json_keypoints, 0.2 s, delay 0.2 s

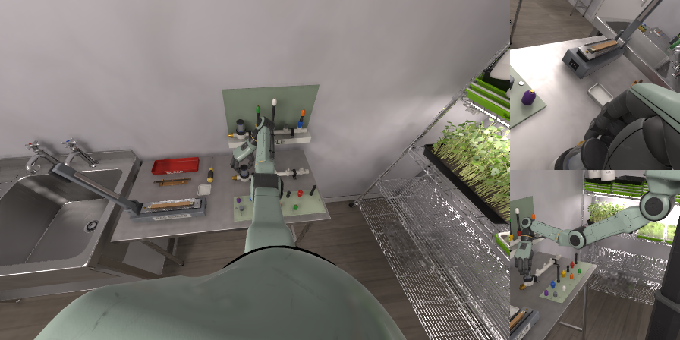R 611 337 103, 0 0 -100, -71 70 0, 38, tips 19 27 149, 31 84 150, 8 84 150, -14 48 79. Base. Head 25 51. Camera 99 32 818, 57 27 -78, 42 -91 0
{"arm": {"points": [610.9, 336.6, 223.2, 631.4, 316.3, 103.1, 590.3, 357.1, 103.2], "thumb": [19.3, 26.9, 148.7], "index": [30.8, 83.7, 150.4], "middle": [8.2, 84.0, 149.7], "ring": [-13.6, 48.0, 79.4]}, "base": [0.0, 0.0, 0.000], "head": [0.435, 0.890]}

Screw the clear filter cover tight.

{"arm": {"points": [610.9, 336.9, 223.3, 621.1, 319.7, 103.3, 600.4, 354.2, 103.3], "thumb": [21.3, 44.8, 144.4], "index": [29.6, 73.0, 148.0], "middle": [7.7, 75.4, 147.6], "ring": [-13.6, 48.5, 76.4]}, "base": [-0.1, 0.0, 0.000], "head": [0.433, 0.890]}
